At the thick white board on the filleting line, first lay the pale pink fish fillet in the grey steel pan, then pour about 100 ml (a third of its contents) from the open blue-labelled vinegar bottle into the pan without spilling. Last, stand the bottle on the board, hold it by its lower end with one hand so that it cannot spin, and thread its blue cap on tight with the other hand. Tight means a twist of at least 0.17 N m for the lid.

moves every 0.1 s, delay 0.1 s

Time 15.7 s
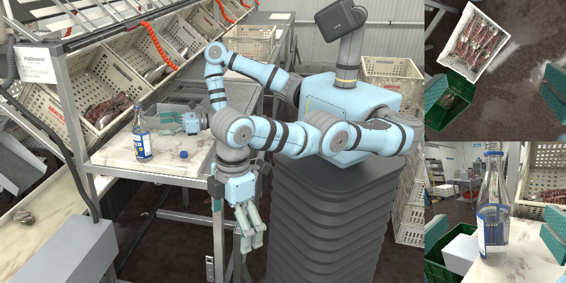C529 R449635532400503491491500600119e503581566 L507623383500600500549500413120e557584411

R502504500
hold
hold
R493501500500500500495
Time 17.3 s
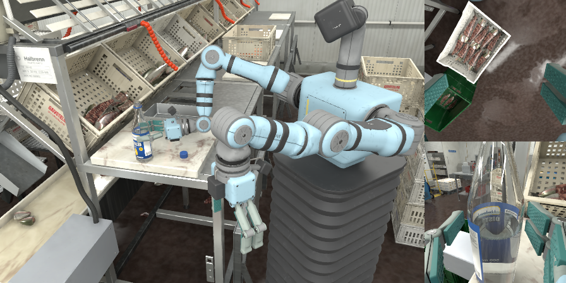C529 R431640530401507489489500599085e499581556 L507623383500600500549500413120e557584411

R500500500500500500460
R500500500500500500460
R501500500500500500490
R501500499500500500490
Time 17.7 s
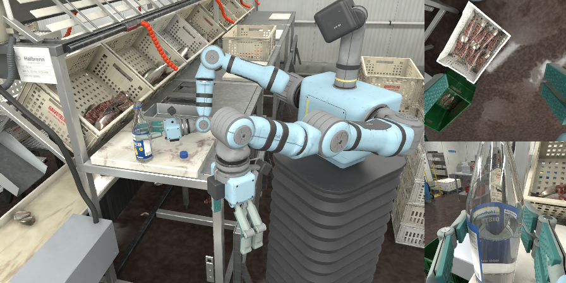C529 R430640530401507489489500599064e499581556 L507623383500600500549500413120e557584411

R501500499500500500490
hold
hold
hold
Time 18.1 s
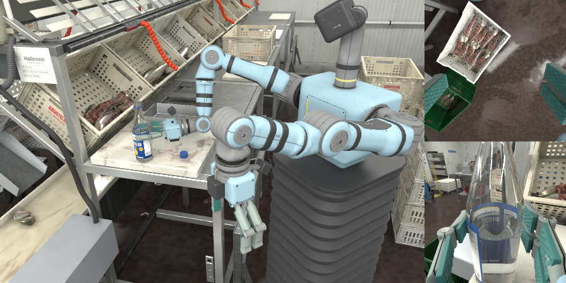C529 R431640530401507489489500599064e499581556 L507623383500600500549500413120e557584411

hold
R500494500
R500487500
R500476501500501501500
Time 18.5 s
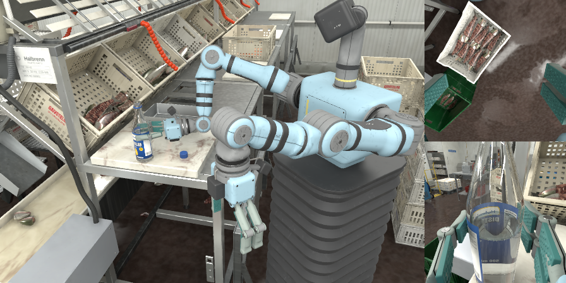C529 R431640530401507489489500599064e500580557 L507623383500600500549500413120e557584411

R501469503498502501500
R500472508495503502500
R499479513492505502500
R498489520489508502500
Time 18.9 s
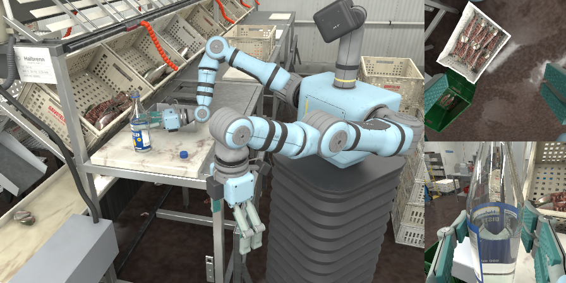C529 R430630531401507491491504600064e504574563 L507623383500600500549500413120e557584411

R497495523487509502500
R497498525486510502500
R498498525486510502500
R499498525486510502500
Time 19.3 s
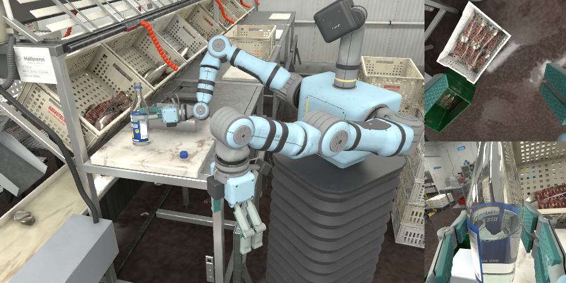C529 R429627541400504502503522597064e506576568 L507623383500600500549500413120e557584411

R501498526486511502500
R502498525486510502500
R502499525486510503500
R502500525487510504500
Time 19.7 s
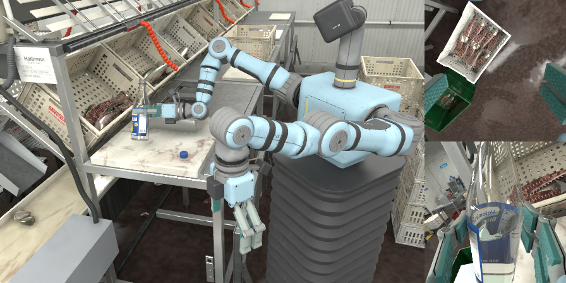C529 R428628552401503516516543589064e507578573 L507623383500600500549500413120e557584411

R503501525487511503500
R504501525487511503500
R505501525487510504500
R506501525487510505500
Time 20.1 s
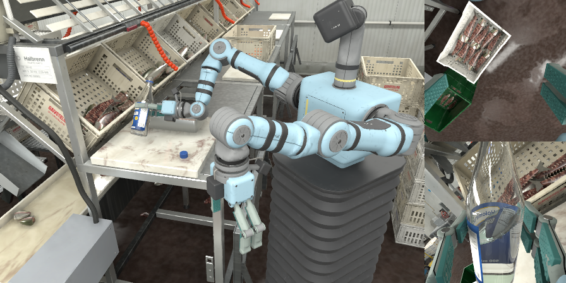C529 R429629564405503531526561575064e508580575 L507623383500600500549500413120e557584411

R507502524487510505500
R508502523488510505500
R508502522489510505500
R506501516492507504500
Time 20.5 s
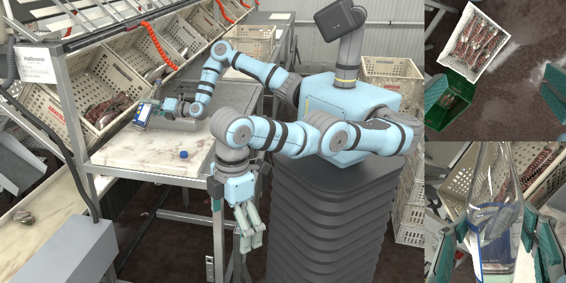C529 R432631575410503544531576558064e509583579 L507623383500600500549500413120e557584411

R505500510494505502500
R503498504
R502498500499501501500
R502498499
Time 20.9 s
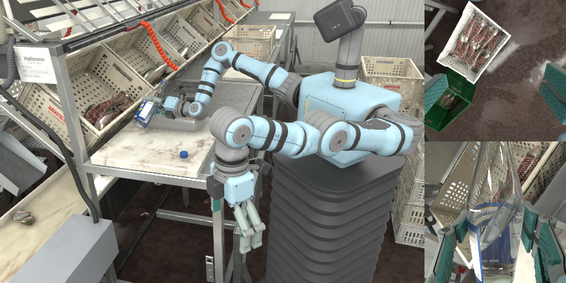C529 R433632580414504551532581548064e510584581 L507623384500600500549500413120e557584411

hold
R501498499499500501500
R500502498496500503500
R498506497493500505500
